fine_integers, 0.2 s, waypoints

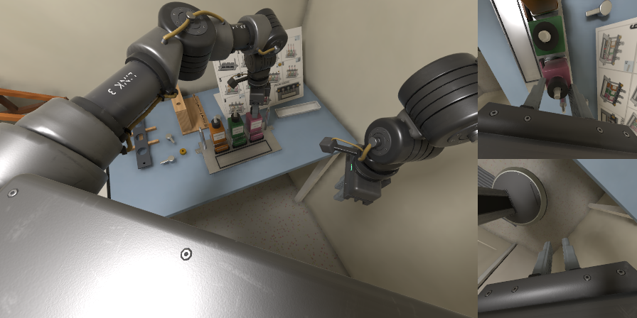R 361 -164 235, 0 0 -100, 100 -4 0, 20. L 659 121 147, 0 0 -100, 97 24 0, 42. Base. Camera 116 20 679, 50 15 -85, 29 -96 0
36087,-16362,23522,-22613,-21769,-42,1953,65884,12139,14650,19315,24766,-1,4240,0,0,0

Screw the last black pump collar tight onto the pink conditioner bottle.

36070,-16366,23483,-22729,-21781,8,1953,65908,12128,14683,5322,30959,14,4240,-80,0,1
